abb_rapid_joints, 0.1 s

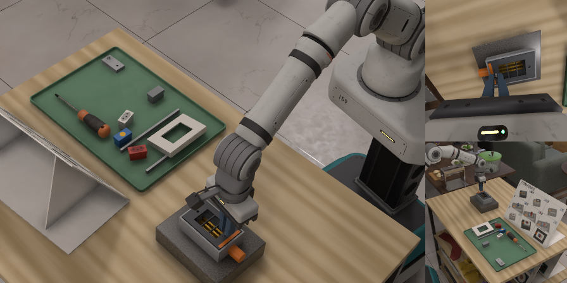R joints -12 46 74 0 59 -167, 701 132 123, 0 0 -100, -2 -100 0, 8. Torso joints 483. Camera 1292 722 1320, -44 -49 -75, -79 61 6
MoveAbsJ [-11.7,46.4,74.1,-0.3,59.3,-166.9], vmax, fine, tool0;
g_MoveTo 7.8;
Set_torso [483.3];

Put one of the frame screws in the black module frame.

MoveAbsJ [-11.7,46.9,74.3,-0.3,58.7,-166.9], vmax, fine, tool0;
g_MoveTo 0.0;
